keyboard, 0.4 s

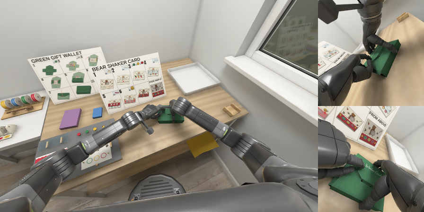R 86 609 433, 0 100 -1, -3 1 100, 96, tips 15 -20 119, 21 113 119, 4 114 120, -13 113 118, -28 108 99. L -14 610 409, 23 93 29, -59 37 -71, 0, tips 33 -78 94, 29 -110 121, 5 -40 64, -10 -37 58, -22 -37 54. Base. Head -7 50. Camera 1429, 0 78 63, 100 0 0

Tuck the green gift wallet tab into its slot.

R> thumb 0 3 0 index 0 -3 2 middle 0 -2 1 ring 0 -1 1 little 0 -3 3 L> f7 s1
